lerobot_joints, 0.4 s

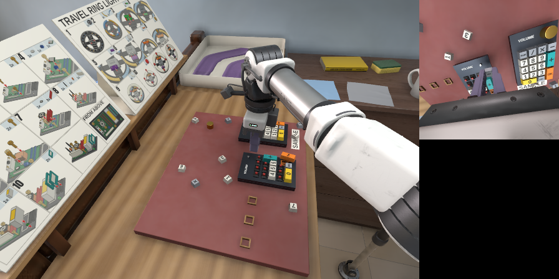R joints -62 108 81 120 71 89 -56, 648 -7 945, 1 0 -100, -6 -100 0, 15. Torso joints 570. Camera 606 467 1387, 25 -70 -67, -96 -28 -6
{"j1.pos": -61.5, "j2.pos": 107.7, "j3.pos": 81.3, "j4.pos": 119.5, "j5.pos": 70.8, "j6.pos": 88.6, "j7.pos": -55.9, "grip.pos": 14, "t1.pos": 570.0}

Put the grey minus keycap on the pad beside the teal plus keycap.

{"j1.pos": -64.6, "j2.pos": 108.0, "j3.pos": 81.3, "j4.pos": 122.3, "j5.pos": 70.5, "j6.pos": 88.0, "j7.pos": -59.9, "grip.pos": 0, "t1.pos": 570.0}
